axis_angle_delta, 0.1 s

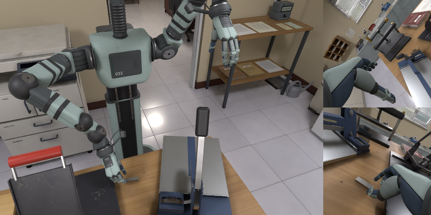R 526 -117 31, 6 42 -91, 99 -16 0, 15, tips 12 20 104, 13 59 105, 5 36 63, -9 33 55. L 516 223 488, 0 0 -100, -100 0 0, 81, tips 13 10 103, 18 -89 104, 3 -89 105, -11 -90 102. Camera 1079 -165 812, -73 26 -63, 33 94 1

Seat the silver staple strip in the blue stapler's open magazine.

right position: 0.1 0.4 -0.4; rotation: 0.68 -0.15 -0.72 0.7; gripper: 1.6; thumb: 0.0 0.0 0.0; index: 0.0 0.0 0.0; middle: 0.0 0.0 0.0; ring: 0.0 0.0 0.0
left rotation: -0.36 -0.93 0.01 0.1
